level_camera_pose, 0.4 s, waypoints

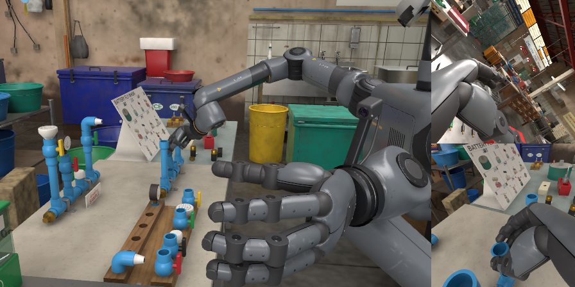R -152 385 1210, -65 76 -5, -8 0 100, 22, tips 17 27 123, 25 66 125, 6 66 124, -14 43 56. L 11 136 301, -100 -7 2, 2 -1 100, 96, tips 17 13 122, 29 -106 123, 6 -107 125, -18 -107 121. Base. Camera 479, 1 29 96, 100 -2 0
R462596553435576495492500600022t500500500i500500500m500500500r500500500 L503534325400493502502499600096t500500500i500500500m500500500r500500500 B500500500

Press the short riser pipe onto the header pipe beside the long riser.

R460599553435576495492500600007t504526491i499484495m500489495
